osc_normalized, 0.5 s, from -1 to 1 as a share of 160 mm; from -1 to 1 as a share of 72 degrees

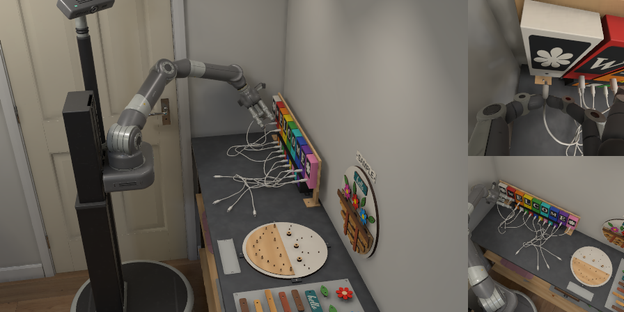R 736 450 980, 55 -8 -83, 1 -99 10, 3, tips 0 -16 160, 30 126 155, 0 11 161, -30 126 155. Base. Camera 215 -1890 2144, 13 85 -50, 99 -16 -1

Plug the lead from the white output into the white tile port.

[0.112, -0.002, 0.001, -0.001, 0.001, 0.006, 1.00, 0.000, 0.000, 0.000, 0.000, 0.000, 0.000, 0.000, 0.000, 0.000, 0.000, 0.000, 0.000, 0.000, 0.000, 0.000]
